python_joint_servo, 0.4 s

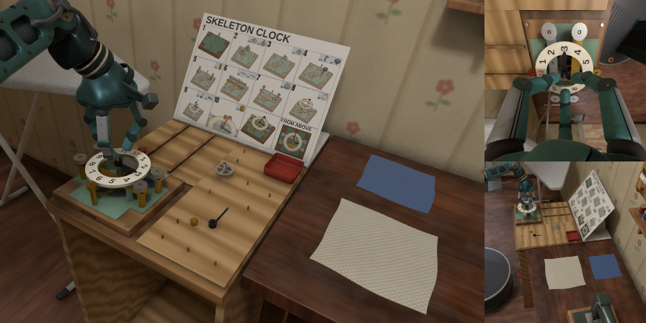R joints -43 1 94 -32 -70 -125, 373 202 877, 0 0 -100, -99 13 0, 25, tips 0 -21 153, 18 11 153, -18 10 152. Torso joints 824. Base. Camera 169 -356 1263, 56 59 -58, 76 -64 9
arm.servo_j([-0.758, 0.024, 1.639, -0.559, -1.230, -2.177])
arm.gripper.move(0.025)
arm.move_thumb(0.000, -0.021, 0.153)
arm.move_index(0.018, 0.011, 0.153)
arm.move_middle(-0.018, 0.010, 0.152)
torso.move(0.824)
base.move(0.000, 0.000, 0.000)

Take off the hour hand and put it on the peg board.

arm.servo_j([-0.755, 0.038, 1.526, -0.583, -1.150, -2.114])
arm.move_index(0.019, 0.011, 0.153)
